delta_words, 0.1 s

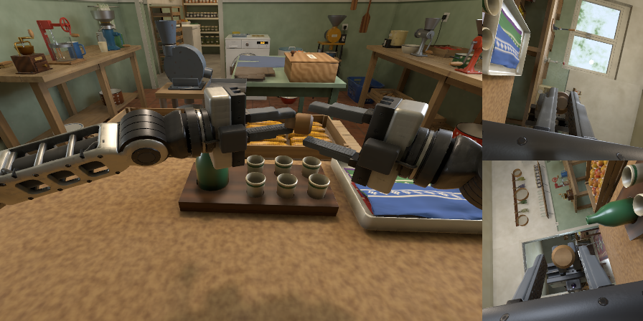R 112 147 322, -77 0 63, 0 100 0, 46. L 69 147 342, 96 0 29, 1 -100 0, 15. Base. Head 15 33. Camera 1166, 0 54 84, 100 0 0

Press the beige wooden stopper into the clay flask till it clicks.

R left 7 down 1 away 6 tipaway 0 L right 0 close 6 B500500500
